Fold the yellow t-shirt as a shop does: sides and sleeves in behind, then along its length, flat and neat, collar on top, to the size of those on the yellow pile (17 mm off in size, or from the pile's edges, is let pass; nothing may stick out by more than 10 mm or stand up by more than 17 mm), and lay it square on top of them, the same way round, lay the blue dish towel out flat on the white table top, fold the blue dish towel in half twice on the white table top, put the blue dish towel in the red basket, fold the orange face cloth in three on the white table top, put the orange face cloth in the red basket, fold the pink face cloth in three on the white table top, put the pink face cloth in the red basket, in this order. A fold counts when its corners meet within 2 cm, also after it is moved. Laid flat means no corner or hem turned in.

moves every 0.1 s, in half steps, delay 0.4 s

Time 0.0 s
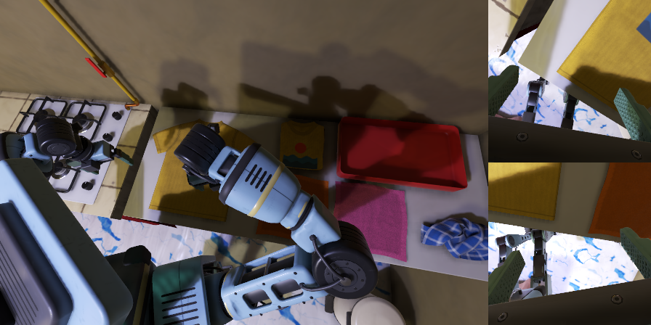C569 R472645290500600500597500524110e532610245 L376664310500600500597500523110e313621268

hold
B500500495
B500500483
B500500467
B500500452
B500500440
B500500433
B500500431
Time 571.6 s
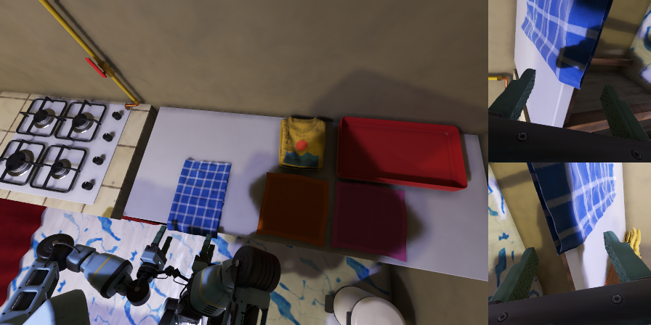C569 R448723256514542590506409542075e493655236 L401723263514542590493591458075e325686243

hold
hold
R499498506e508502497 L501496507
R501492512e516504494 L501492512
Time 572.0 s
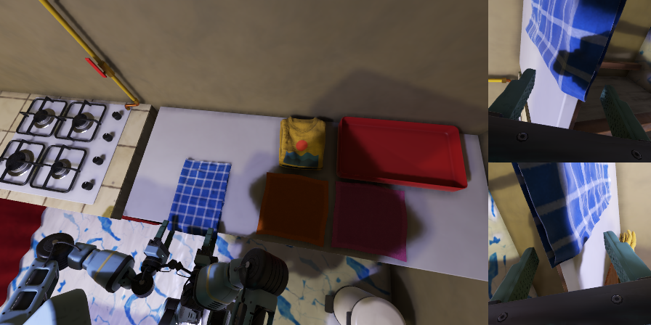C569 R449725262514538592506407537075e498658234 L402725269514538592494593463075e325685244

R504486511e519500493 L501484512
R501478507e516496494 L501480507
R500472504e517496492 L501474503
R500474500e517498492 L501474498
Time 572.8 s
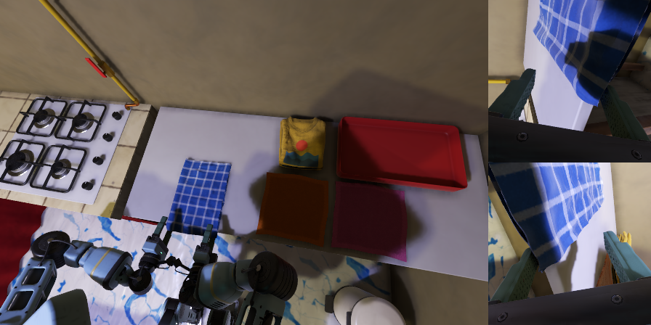C569 R449720265514538591506407538075e503658232 L403720272514538592494593463075e324682245

hold
hold
R500504500502500501494e504512495 L501506498500500500494
R499510497e506522492 L499510497
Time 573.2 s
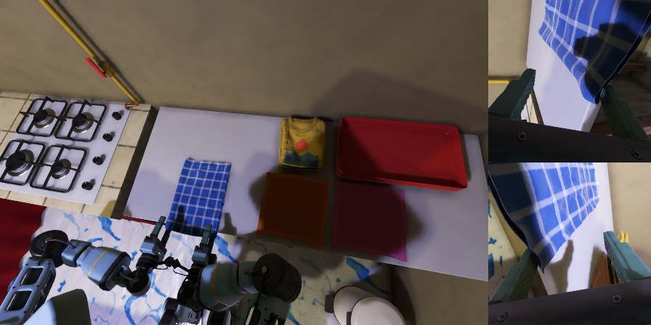C569 R449717264514538591506408538075e506658231 L403717272514538592494593463075e324681246

R500514496500500500494e506524492 L500514496500500500494
R499512497500500500494e506522492 L499512497500500500494
R499512497e507524490 L499512497
R502512496500500500494e507522490 L499512497500500500494
R502514496e507522490 L500514496
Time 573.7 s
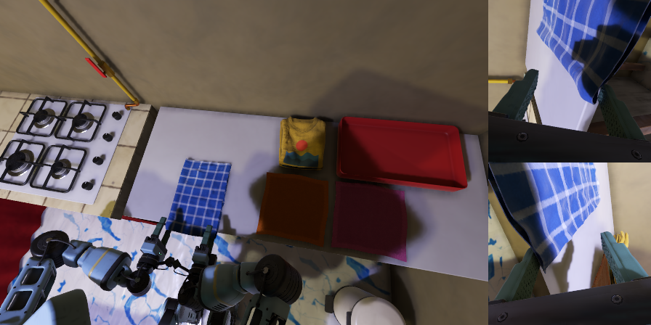C569 R449718264514537592506407537068e506661230 L402718271514538592494593463068e324681246

R499512497500500500494e505522489 L502512496500500500494
L501506498
R500502500500500500494 L500504500500500500494
L498502499
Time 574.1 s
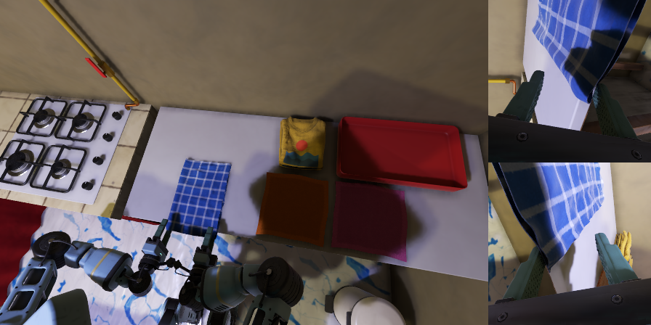C569 R449721263514538592506407537057e508665228 L402721270514538591494593463057e324683245

R500500500500500500494 L498500499500500500494
hold
R500500500500500500494 L500500500500500500494
hold
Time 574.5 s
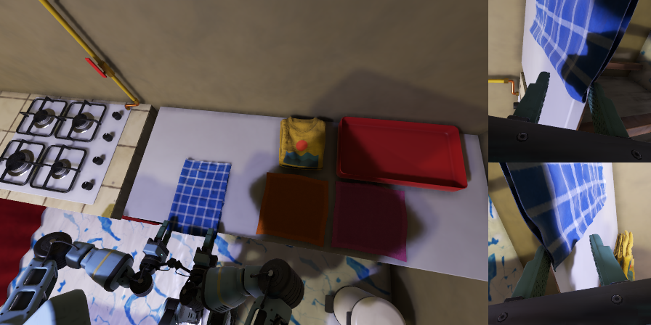C569 R449722263514538592506407537045e509668227 L402722270514538592494593463045e324684245

R500500500500500500494 L502500501500500500494
hold
R500500500500500500494 L500500500500500500494
hold
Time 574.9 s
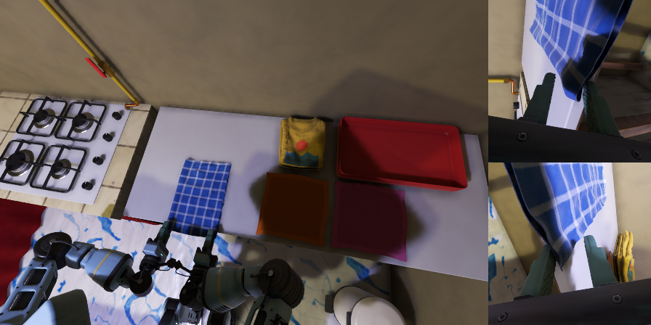C569 R449722263514538592506407537033e509668227 L402722270514538592494593463033e324684245

R500500500500500500494 L500500500500500500494
L500500500
R500500500500500500495 L500500500500500500494
hold
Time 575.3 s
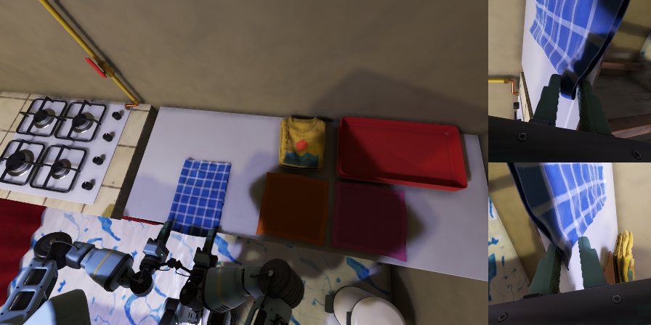C569 R449722263514538592506407537021e509668227 L402722270514538592494593463021e324684245

R500500500500500500497 L500500500500500500497
hold
R500500500500500500497 L500500500500500500497
hold
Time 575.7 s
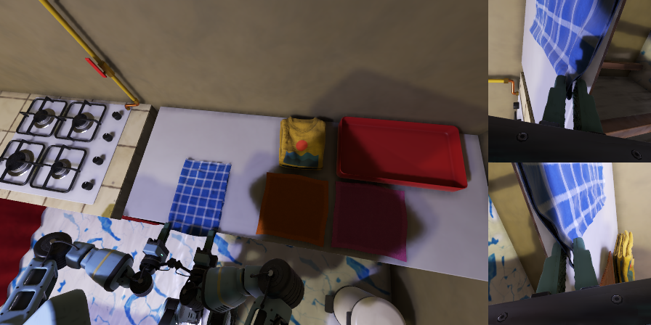C569 R449722263514538592506407537010e509668227 L402722270514538592494593463010e324684245

hold
hold
hold
R500500500500500500504 L500500500500500500504
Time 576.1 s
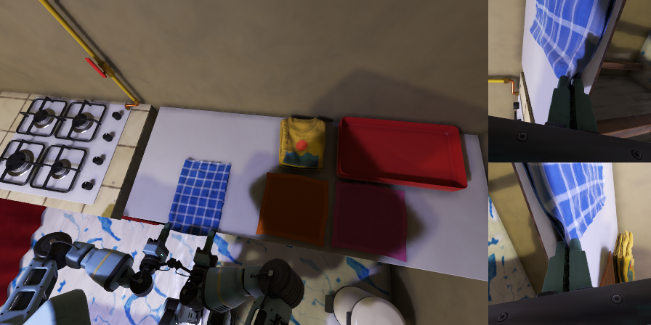C569 R449722263514538592506407537003e509668227 L402722270514538592494593463003e324684245

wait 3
R500494504493500501500 L500494504493500501500
R502488510486500502500 L501486512486500502500
R503480517479500502500 L503478517479500504500
R504476521472500503500 L502476521474500504500
R505472524470500504500 L503474523470500504500
R505474524470500504500 L503474523470500504500
R503474523470500504500 L505474524470500504500
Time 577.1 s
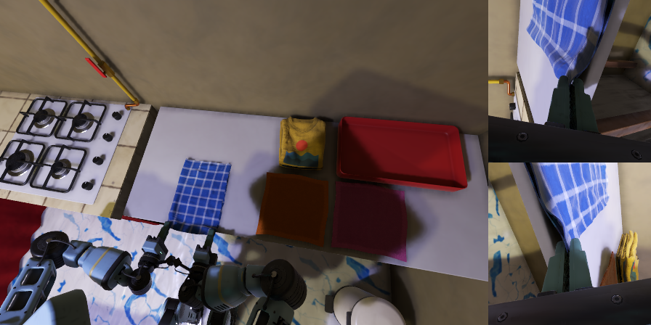C569 R449721264514542590507409542003e510666227 L403721271514542590494591458003e323682245

R505474524470500504500e513452499 L504474526472500505500
R505474524472500505500e512452499 L502474525471500507500e503460517
R505476524472500505500 L503476523469498506500e506460516
R505476524470500504500 L505474524470500504500
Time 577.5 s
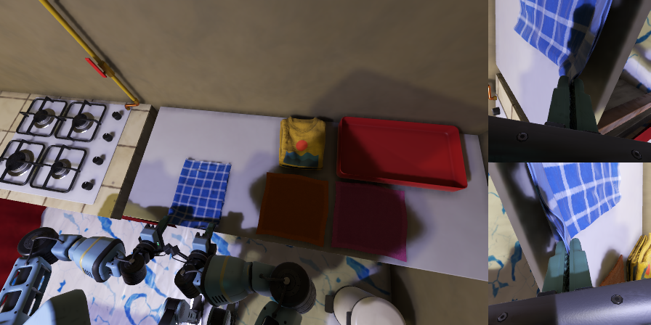C569 R450715269512563577510422562003e515657226 L403715276512562577491578438003e321675248

R505476524470500504500 L505476524470500504500
R504476526470500504500 L502476525470500504500
R506478527470500504500 L505476524470500504500
R504478526470500504500 L504476526472500505500
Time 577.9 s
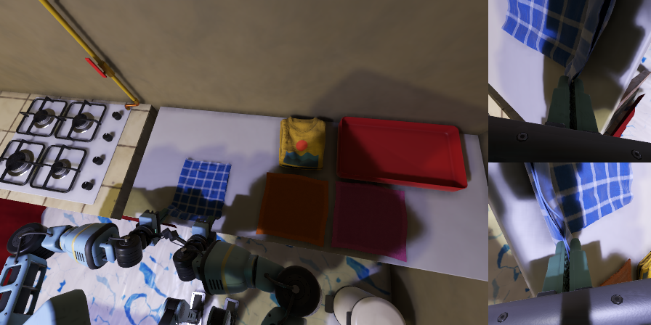C569 R451709275510578562512437577003e518647226 L404709282509578562488562423003e322667251

R505478524472500505500 L504478526472500505500
R505478524472500503500 L504478526472500505500
R506478527471500502500 L504476526472498505500
R504476526470500504500 L504476526472498505500
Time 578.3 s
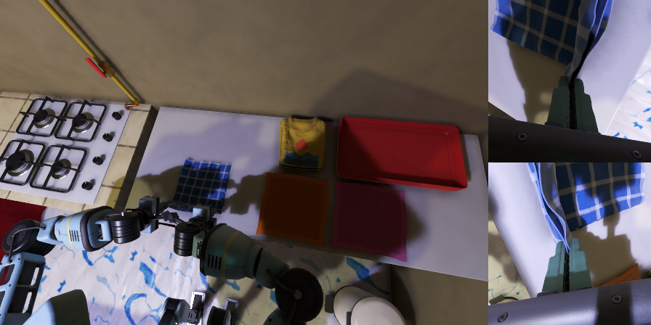C569 R452704280507590543514457589003e517642226 L405704287507590543486543411003e325661254

R505478524472500505500 L502478525472500505500
R503482519479500504500 L502482521477500503500
R502488514484500502500 L502488514484500502500
L502494505
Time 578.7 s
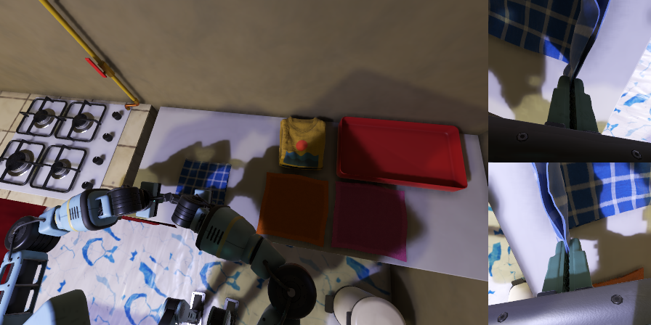C569 R452699286504597522515478596003e513639229 L406699293503597522486523404003e331657256

hold
hold
L499500502499500502500
L499500502
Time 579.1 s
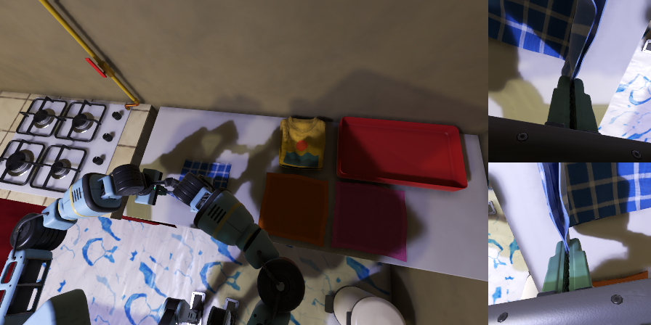C569 R453695289501600508515492599003e507638232 L406696296502600508485508401003e338654258

hold
hold
hold
L499500497 B501500500
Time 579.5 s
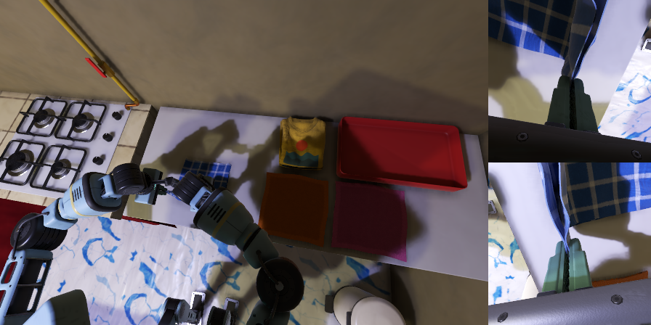C569 R453695289501600507515493599003e507638232 L406695297501600507485507401003e338653258

R500500496 L498500495 B502500500
R499500493 L499500493 B504500500
R498500490 L500500491 B505500500
R499500488 L499502488 B506500500
R499500487 L498502486 B507500500
R498500484e509492495 L497500483 B508500500
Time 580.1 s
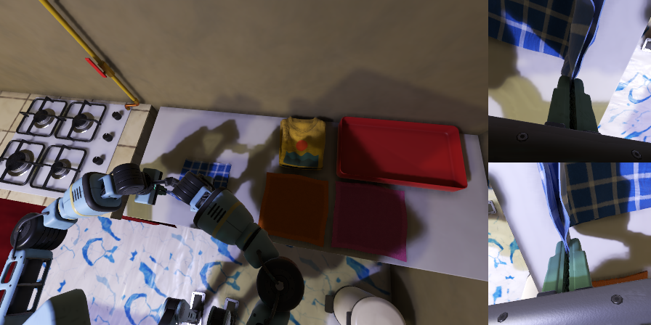C569 R453695289501600507515493599003e507638232 L406695296501600507485507401003e338653258

R497500481 L497500481 B509500500
R496500479 L498500479e487496499 B511500500
R497498477 L497498477 B512501500
R495500476 L497500477498500499500 B513501500
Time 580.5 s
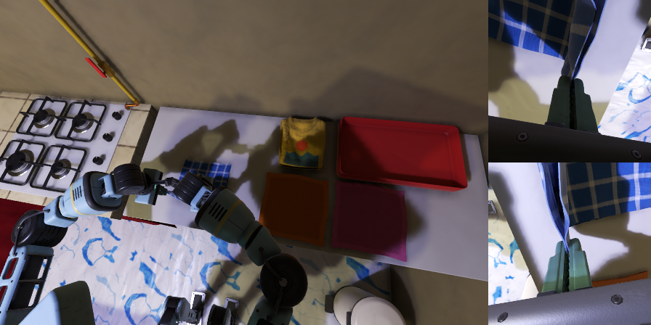C569 R453695289501600507515492599003e509638234 L406695296501600507485507401003e337654261

R494500473 L494502473 B513500500
R495500472 L495500472 B514500500
R498500471497500501500 L499500469 B515500500
R496500470 L496500470 B516500500
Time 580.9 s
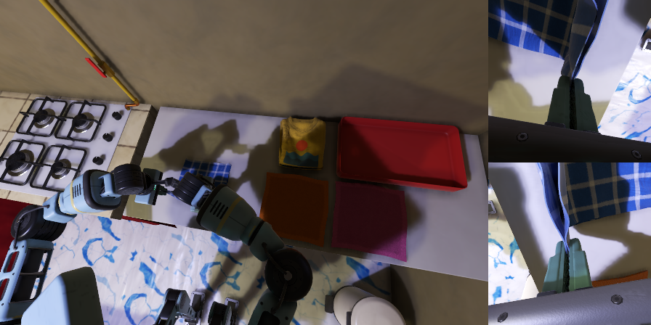C569 R453695289501600508515492599003e512637237 L407695296501600507485507401003e335654265

R496500470 L494500469 B516500500
R495500467 L495500467 B516500500
R496500465e510492493 L496500465 B517501500
R496500465 L495500467 B517501500
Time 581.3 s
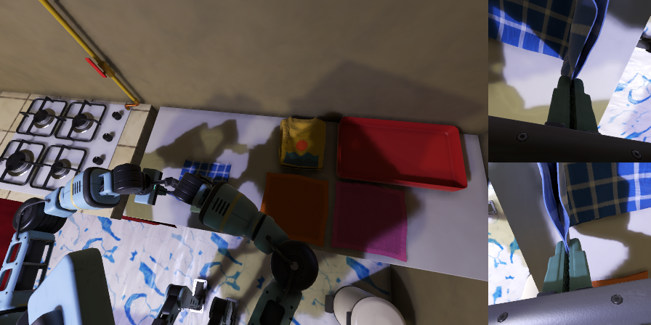C569 R453695289501600507515493599003e515637242 L407695296501600507485507401003e334655270

R495500467 L494500469 B517500500
R496500465 L495500467 B517500500
R498500466 L498498466 B517500500
R495500467 L496500465 B517500500
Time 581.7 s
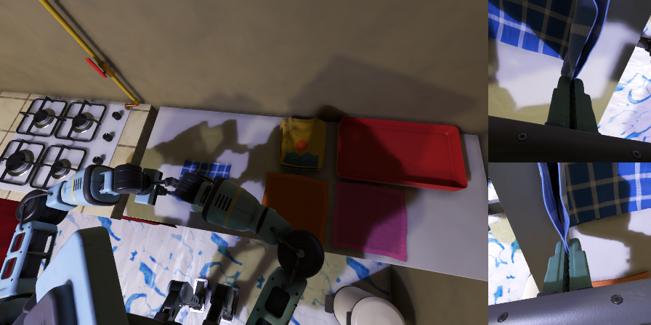C569 R453695289501600507515493599003e519637247 L406695296501600507485507401003e332656277

R494500469 L495502467 B516500500
R496500470 L496500470 B516501500
R496500470 L496500470 B515501500
R495500472 L495500472 B514500500
